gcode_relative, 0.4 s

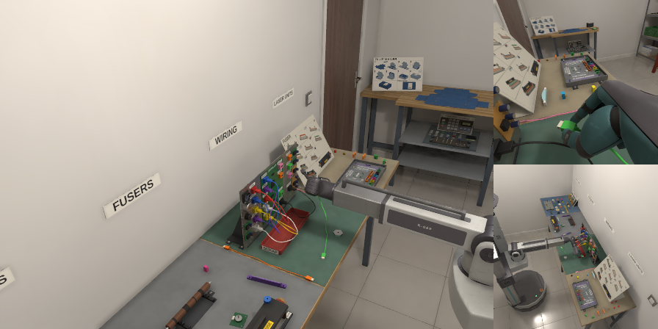R 719 -332 976, 51 -45 -73, -66 -75 0, 0, tips 19 36 122, 16 62 122, 7 32 71, -8 29 65, -17 31 57. Base. Camera 400 1198 1964, 35 -81 -47, -93 -36 -6

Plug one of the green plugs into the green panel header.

G91 G1 X36.0 Y26.9 Z3.0 A-0.6 B-0.9 C15.7 S0.3
M100 (thumb) -0.1 5.1 -2.7
M100 (index) 1.1 -5.1 -2.6
M100 (middle) 0.0 0.0 -1.1
